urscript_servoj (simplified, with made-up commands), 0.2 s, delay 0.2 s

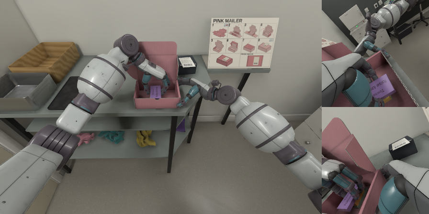R joints 62 39 -36 95 82 -37 36, 807 -80 33, -3 89 -46, 100 4 2, 119, tips 21 -26 145, 30 142 146, 7 136 152. L joints 82 17 -34 79 72 -92 -50, 806 23 50, 0 -1 -100, -3 100 -1, 49, tips 21 -19 153, 30 -89 154, 6 -89 154. Torso joints 395. Base. Head 0 46. Camera 230 0 526, 70 0 -72, 0 -100 0
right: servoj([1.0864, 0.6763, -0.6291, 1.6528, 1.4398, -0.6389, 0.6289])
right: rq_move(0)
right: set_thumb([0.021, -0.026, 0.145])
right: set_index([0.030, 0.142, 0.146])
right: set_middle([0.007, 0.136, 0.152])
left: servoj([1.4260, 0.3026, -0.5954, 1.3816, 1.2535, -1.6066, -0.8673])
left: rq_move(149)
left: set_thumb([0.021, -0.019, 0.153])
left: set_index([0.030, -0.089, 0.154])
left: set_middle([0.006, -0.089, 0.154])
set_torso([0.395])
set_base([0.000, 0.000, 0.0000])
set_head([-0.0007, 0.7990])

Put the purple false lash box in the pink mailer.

right: servoj([1.0890, 0.6763, -0.6308, 1.6521, 1.4388, -0.6437, 0.6344])
right: set_thumb([0.020, -0.015, 0.148])
right: set_index([0.029, 0.128, 0.150])
right: set_middle([0.006, 0.123, 0.154])
left: servoj([1.4253, 0.3036, -0.5947, 1.3836, 1.2531, -1.6060, -0.8657])
left: rq_move(144)
left: set_thumb([0.021, -0.018, 0.153])
left: set_index([0.030, -0.090, 0.155])
left: set_middle([0.006, -0.091, 0.154])
set_base([0.000, 0.000, 0.0001])
set_head([0.0010, 0.7970])
